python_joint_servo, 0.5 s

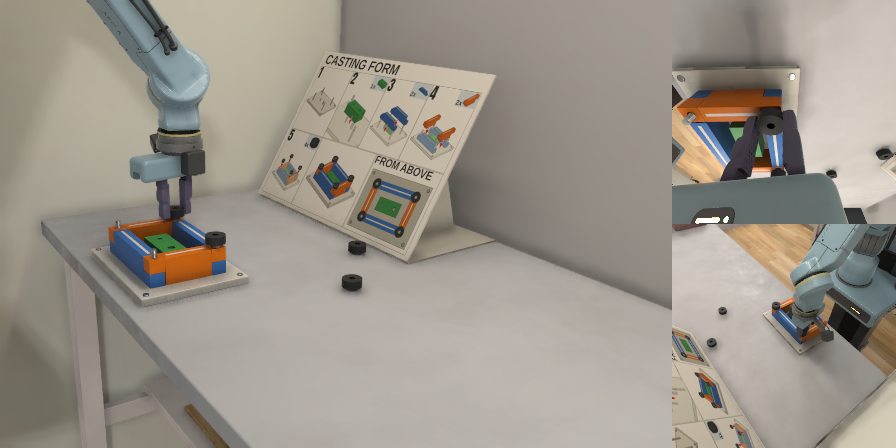R joints -32 35 -20 112 9 42 67, 510 136 69, 0 0 -100, 98 19 0, 27. Torso joints 500. Camera 87 -837 390, 57 76 -31, 81 -59 4
arm.servo_j([-0.555, 0.614, -0.352, 1.960, 0.156, 0.727, 1.172])
arm.gripper.move(0.027)
torso.move(0.500)

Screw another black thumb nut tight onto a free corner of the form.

arm.servo_j([-0.766, 0.680, -0.684, 1.992, 0.449, 0.818, 1.984])
arm.gripper.move(0.000)
